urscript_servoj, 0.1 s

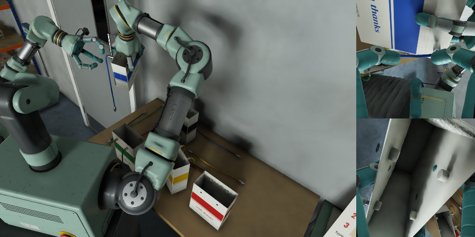R joints 128 16 -97 84 -101 94 -41, 556 -4 1338, 42 17 -89, -9 -97 -23, 64, tips 0 -48 147, 31 19 146, -25 25 145. L joints 82 39 -41 89 -86 96 -49, 514 99 1343, 0 -91 -41, 23 -40 89, 48, tips 0 32 133, 27 -16 133, -28 -16 133. Torso joints 451. Base. Camera -229 -338 1801, 73 11 -68, 20 -98 6
servoj([2.2408, 0.2832, -1.6992, 1.4649, -1.7695, 1.6377, -0.7223]) # right
rq_move(140) # right
set_thumb([0.000, -0.048, 0.147]) # right
set_index([0.031, 0.019, 0.146]) # right
set_middle([-0.025, 0.025, 0.145]) # right
servoj([1.4244, 0.6787, -0.7125, 1.5468, -1.5087, 1.6771, -0.8587]) # left
rq_move(170) # left
set_thumb([0.000, 0.032, 0.133]) # left
set_index([0.027, -0.016, 0.133]) # left
set_middle([-0.028, -0.016, 0.133]) # left
set_torso([0.451])
set_base([0.000, 0.000, 0.0000])

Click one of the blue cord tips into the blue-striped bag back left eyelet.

servoj([2.2278, 0.2895, -1.6914, 1.4641, -1.7651, 1.6163, -0.7748]) # right
rq_move(167) # right
set_thumb([0.000, -0.036, 0.145]) # right
set_index([0.030, 0.012, 0.145]) # right
set_middle([-0.025, 0.020, 0.145]) # right
servoj([1.4058, 0.7330, -0.7908, 1.6384, -1.6435, 1.7372, -0.5807]) # left
set_thumb([0.000, 0.032, 0.132]) # left
set_middle([-0.027, -0.016, 0.133]) # left
set_torso([0.454])
set_base([0.000, 0.000, -0.0002])
